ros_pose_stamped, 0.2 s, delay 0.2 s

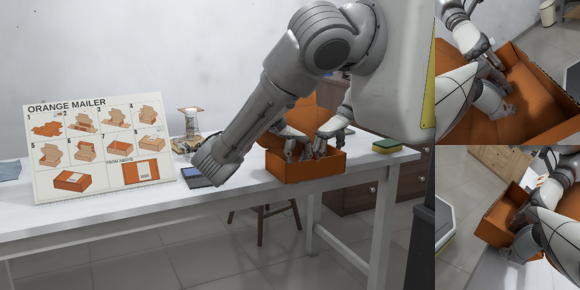R 488 -94 776, 0 1 -100, 0 100 1, 17, tips 16 35 133, 25 67 135, 6 68 134, -11 67 131. L 497 22 769, -6 -1 -100, 2 100 -1, 24, tips 15 -31 134, 25 -71 135, 6 -72 135, -11 -71 131. Base. Camera -555 670 1263, 89 -31 -32, -34 -94 -3
right_pose: {position: {x: 0.4879, y: -0.0937, z: 0.7764}, orientation: {x: 0.000, y: 1.000, z: 0.004, w: 0.002}}
right_gripper: {position: 0.0169}
right_thumb: {thumb_x: 0.0160, thumb_y: 0.0345, thumb_z: 0.1330}
right_index: {index_x: 0.0246, index_y: 0.0672, index_z: 0.1347}
right_middle: {middle_x: 0.0061, middle_y: 0.0680, middle_z: 0.1341}
right_ring: {ring_x: -0.0111, ring_y: 0.0673, ring_z: 0.1311}
left_pose: {position: {x: 0.4968, y: 0.0224, z: 0.7689}, orientation: {x: -0.010, y: -1.000, z: 0.005, w: 0.028}}
left_gripper: {position: 0.0242}
left_thumb: {thumb_x: 0.0153, thumb_y: -0.0307, thumb_z: 0.1343}
left_index: {index_x: 0.0253, index_y: -0.0707, index_z: 0.1354}
left_middle: {middle_x: 0.0063, middle_y: -0.0715, middle_z: 0.1352}
left_ring: {ring_x: -0.0114, ring_y: -0.0711, ring_z: 0.1314}
base: {forward: 0.0000, left: 0.0000, turn_left: 0.000}

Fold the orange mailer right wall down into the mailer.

right_pose: {position: {x: 0.4881, y: -0.0974, z: 0.7760}, orientation: {x: 0.001, y: 1.000, z: 0.003, w: 0.001}}
right_gripper: {position: 0.0000}
right_thumb: {thumb_x: 0.0185, thumb_y: 0.0641, thumb_z: 0.1211}
right_index: {index_x: 0.0223, index_y: 0.0488, index_z: 0.1283}
right_middle: {middle_x: 0.0061, middle_y: 0.0597, middle_z: 0.1318}
right_ring: {ring_x: -0.0110, ring_y: 0.0610, ring_z: 0.1297}
left_pose: {position: {x: 0.4927, y: 0.0244, z: 0.7571}, orientation: {x: -0.008, y: -0.999, z: 0.002, w: 0.036}}
left_gripper: {position: 0.0246}
left_thumb: {thumb_x: 0.0157, thumb_y: -0.0312, thumb_z: 0.1340}
left_index: {index_x: 0.0250, index_y: -0.0708, index_z: 0.1355}
left_middle: {middle_x: 0.0065, middle_y: -0.0724, middle_z: 0.1370}
left_ring: {ring_x: -0.0114, ring_y: -0.0710, ring_z: 0.1313}
